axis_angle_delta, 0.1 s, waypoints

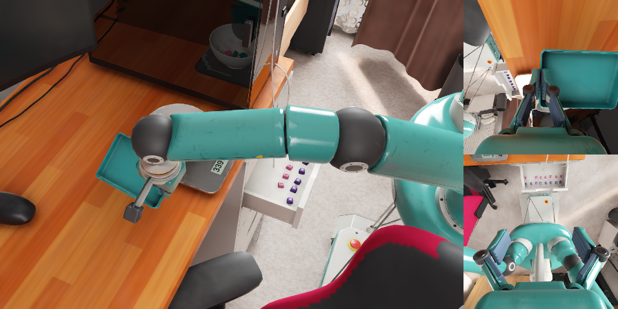R 438 -23 679, 0 0 -100, 0 -100 0, 96. L 632 380 342, 11 -29 -95, 99 -6 14, 2. Camera 346 884 1116, 20 -62 -76, -92 -38 7

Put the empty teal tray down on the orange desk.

right position: 0.0 0.0 0.0
left position: 0.6 2.3 -1.3; rotation: 0.91 -0.07 -0.42 9.6; gripper: 0.0
